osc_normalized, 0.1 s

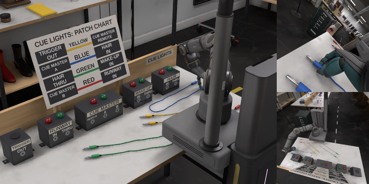R 393 -310 12, 3 -3 -100, -100 -3 -3, 7, tips 13 31 104, 18 52 106, 4 50 105. Base. Camera -844 1182 1120, 65 -56 -51, -65 -76 0

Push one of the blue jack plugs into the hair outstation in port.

[0.000, 0.000, 0.000, 0.000, 0.000, 0.000, 1.00, 0.000, 0.000, 0.000, 0.000, 0.000, 0.000, 0.000, 0.000, 0.000, 0.000, 0.000, 0.000]
